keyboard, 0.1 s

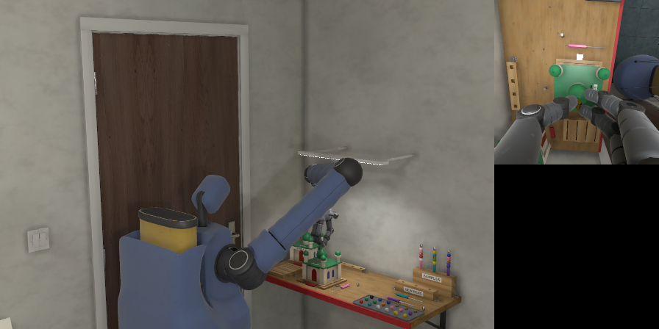R 359 846 2907, 1 100 1, -73 2 -68, 6, tips 0 -10 175, 15 23 178, -15 14 176. Base. Camera 1049, 0 16 99, 100 1 0

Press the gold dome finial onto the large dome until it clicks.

> f1 x6
